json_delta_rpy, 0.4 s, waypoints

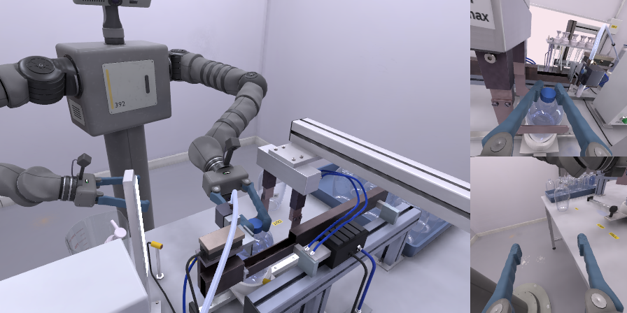R 361 -147 87, 33 89 -31, 94 -35 0, 124. L 749 -107 187, 94 -31 -17, -31 -95 0, 24. Camera 1013 -469 564, -60 66 -45, 72 69 5

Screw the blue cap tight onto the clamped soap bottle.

{"right": {"position": {"x": 0.1, "y": 0.1, "z": 0.0}}, "left": {"position": {"x": -0.7, "y": 1.3, "z": 0.0}, "rotation": {"roll": 0.0, "pitch": 0.0, "yaw": -3.2}, "grip": 0.00}}
